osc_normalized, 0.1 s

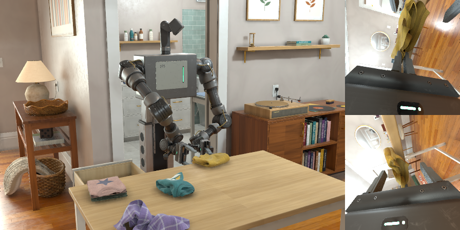R 462 -47 799, 94 26 -20, -21 0 -98, 90. L 477 54 811, 97 -26 -3, -3 0 -100, 7. Base. Camera 2083 -1007 1445, -87 45 -21, 46 89 -1

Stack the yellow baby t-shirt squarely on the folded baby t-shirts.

[0.017, 0.000, 0.002, 0.000, 0.000, 0.000, -0.64, 0.000, 0.000, 0.000, 0.000, 0.000, 0.000, 0.92, 0.000, 0.000, 0.000]
